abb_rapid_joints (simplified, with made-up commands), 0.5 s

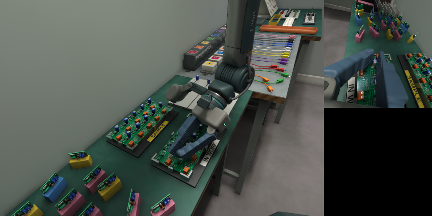R joints -10 66 115 113 58 -2, 491 278 54, 18 83 -54, 98 -20 1, 11. Torso joints 316. Base. Camera 285 518 424, 57 -57 -59, -75 -65 -9
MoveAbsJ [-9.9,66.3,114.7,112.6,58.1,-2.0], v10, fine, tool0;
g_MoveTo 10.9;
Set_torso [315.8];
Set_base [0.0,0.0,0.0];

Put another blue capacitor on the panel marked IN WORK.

MoveAbsJ [-9.4,68.2,112.1,109.2,58.2,-1.0], v30, fine, tool0;
g_MoveTo 0.0;
Set_base [0.0,0.2,0.0];
